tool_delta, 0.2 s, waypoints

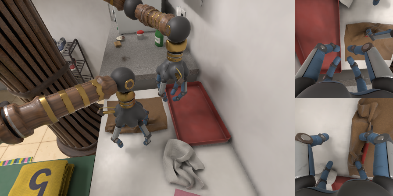R -92 558 302, 0 99 -13, 65 10 75, 130, tips 0 -75 179, 75 0 179, 0 75 179, -75 0 178. L 79 466 442, -5 99 -14, -64 -14 -76, 40, tips 0 30 179, 30 0 179, 0 -30 178, -29 0 179. Base. Camera 1419, -4 74 68, 100 5 0

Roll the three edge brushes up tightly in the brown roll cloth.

R500500502500499500501t500500500i500500500m500500500r500500500 L500500500500500500501t500500500i500500500m500500500r500500500 B500500500
